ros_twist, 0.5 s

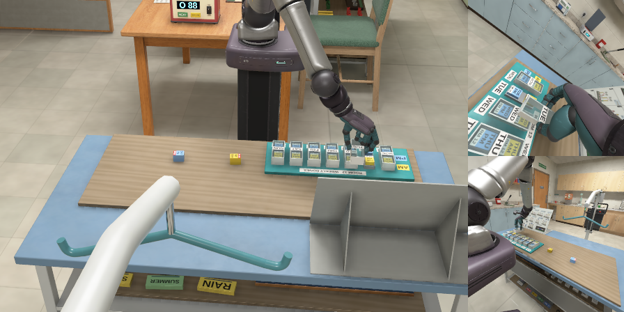R 502 338 107, 0 0 -100, 7 100 0, 33, tips 15 22 124, 24 70 125, 7 70 125, -10 42 56, -22 42 51. Base. Camera 1992 136 1037, -83 -9 -55, -11 99 0

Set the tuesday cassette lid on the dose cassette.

twist: {linear: {x: -0.071, y: 0.061, z: -0.028}, angular: {x: 0.00, y: 0.00, z: 0.10}}
gripper: {position: 0.018}
thumb: {thumb_x: 0.000, thumb_y: 0.000, thumb_z: 0.000}
index: {index_x: 0.000, index_y: 0.000, index_z: 0.000}
middle: {middle_x: 0.000, middle_y: 0.000, middle_z: 0.000}
ring: {ring_x: 0.000, ring_y: 0.000, ring_z: 0.000}
little: {little_x: 0.000, little_y: 0.000, little_z: 0.000}
cmd_vel: {linear: {x: 0.000, y: 0.000}, angular: {z: 0.000}}
